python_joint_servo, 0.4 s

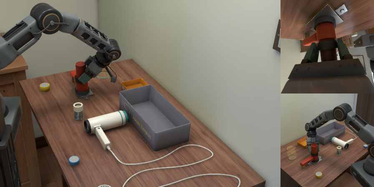R joints 62 53 78 25 84 29, 346 -362 87, 13 65 -74, -98 20 0, 56. Torso joints 522. Base. Camera -1198 -422 919, 85 -11 -51, -11 -99 3
arm.servo_j([1.077, 0.927, 1.354, 0.444, 1.474, 0.510])
arm.gripper.move(0.056)
torso.move(0.522)
base.move(0.000, 0.000, 0.000)

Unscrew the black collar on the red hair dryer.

arm.servo_j([0.917, 1.057, 1.102, 0.093, 1.717, 0.113])
arm.gripper.move(0.052)
